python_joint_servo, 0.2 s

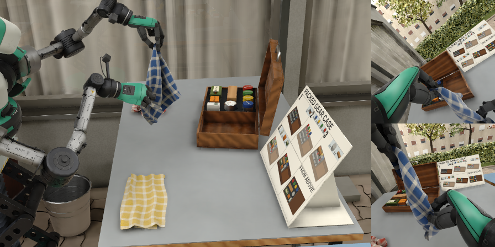R joints 64 4 -62 101 4 -78 109, 549 174 1035, 38 67 -64, 91 -38 14, 1, tips 16 37 124, 24 53 126, 6 54 125, -10 40 65, -22 39 59. L joints 96 54 -55 104 57 -84 42, 591 229 1200, 33 0 -94, -94 -1 -33, 0, tips 14 -39 125, 25 -49 125, 6 -48 125, -10 -43 56, -22 -42 51. Torso joints 235. Base. Camera 621 -1340 1702, 4 89 -46, 100 -6 -3
right.servo_j([1.116, 0.077, -1.081, 1.759, 0.075, -1.360, 1.898])
right.gripper.move(0.001)
right.move_thumb(0.016, 0.037, 0.124)
right.move_index(0.024, 0.053, 0.126)
right.move_middle(0.006, 0.054, 0.125)
right.move_ring(-0.010, 0.040, 0.065)
right.move_little(-0.022, 0.039, 0.059)
left.servo_j([1.684, 0.937, -0.951, 1.820, 0.989, -1.463, 0.740])
left.gripper.move(0.000)
left.move_thumb(0.014, -0.039, 0.125)
left.move_index(0.025, -0.049, 0.125)
left.move_middle(0.006, -0.048, 0.125)
left.move_ring(-0.010, -0.043, 0.056)
left.move_little(-0.022, -0.042, 0.051)
torso.move(0.235)
base.move(0.000, 0.000, 0.000)

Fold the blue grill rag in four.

right.move_thumb(0.015, 0.038, 0.124)
right.move_index(0.024, 0.053, 0.125)
right.move_ring(-0.010, 0.040, 0.064)
left.servo_j([1.684, 0.937, -0.951, 1.819, 0.990, -1.463, 0.740])
left.gripper.move(0.001)
left.move_thumb(0.017, -0.056, 0.119)
left.move_index(0.022, -0.040, 0.122)
left.move_middle(0.005, -0.042, 0.122)
left.move_ring(-0.010, -0.044, 0.056)
left.move_little(-0.021, -0.042, 0.051)
